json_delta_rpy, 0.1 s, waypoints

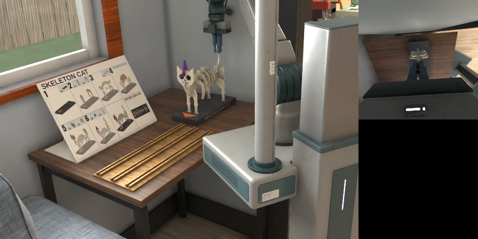R 678 -99 1003, 0 -1 -100, -86 -51 0, 6. Base. Camera -898 685 1430, 86 -32 -39, -37 -93 -7

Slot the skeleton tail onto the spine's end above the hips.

{"arm": {"position": {"x": -0.2, "y": 0.0, "z": -0.2}, "grip": 0.00}, "base": {"forward": 1.1, "left": 0.0, "turn_left": 0.0}}
